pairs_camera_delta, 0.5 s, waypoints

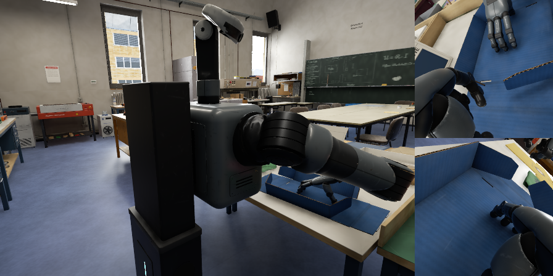R 487 274 984, 1 97 23, -66 -16 74, 96, tips 17 -37 106, 32 130 106, 6 131 107, -20 130 104. L 276 135 1176, -6 97 25, -97 -11 20, 21, tips 17 -21 108, 26 -73 109, 6 -44 75, -13 -40 67. Base. Camera 1292, -2 -98 -22

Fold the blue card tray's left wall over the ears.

R: position x=+0 y=+9 z=+1 rotation rx=-0.7 ry=+0.0 rz=+0.2 thumb thumb_x=-1 thumb_y=+6 thumb_z=+5 index index_x=+0 index_y=+0 index_z=+0 middle middle_x=+0 middle_y=-9 middle_z=+5 ring ring_x=+0 ring_y=+0 ring_z=+0 | L: position x=+14 y=+33 z=+30 rotation rx=-1.2 ry=-1.4 rz=-4.8 grip=-5 thumb thumb_x=+0 thumb_y=-4 thumb_z=-1 index index_x=+0 index_y=+6 index_z=-1 middle middle_x=+0 middle_y=+0 middle_z=-1 ring ring_x=+0 ring_y=+1 ring_z=-1 | base forward=+0 left=+0 turn_left=+0.0
